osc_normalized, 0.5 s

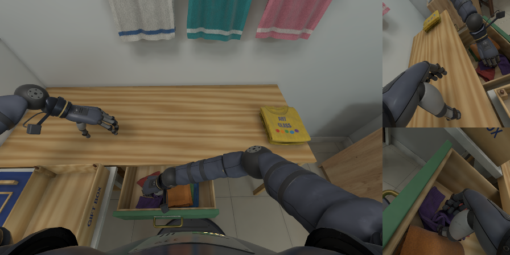R 300 169 680, 0 -5 -100, 2 100 -5, 36, tips 15 22 124, 21 73 125, 4 72 125, -12 73 122, -28 75 109. L 460 350 953, 0 0 -100, -19 98 0, 88, tips 15 5 124, 21 -98 125, 4 -98 125, -12 -98 122, -27 -95 107. Base. Head 0 54. Camera 123 0 1464, 58 0 -81, 0 -100 0

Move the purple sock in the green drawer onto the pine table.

[0.014, 0.014, -0.078, 0.000, 0.000, 0.000, 0.25, 0.000, 0.000, 0.000, 0.000, 0.000, 0.000, 0.000, 0.000, 0.000, 0.000, 0.000, 0.000, 0.000, 0.000, 0.000, 0.000, 0.000, 0.000, 0.000, 0.000, 0.000, -0.84, 0.000, 0.000, 0.000, 0.000, 0.000, 0.000, 0.000, 0.000, 0.000, 0.000, 0.000, 0.000, 0.000, 0.000, 0.000, 0.000, 0.000, 0.000, 0.000, 0.000]
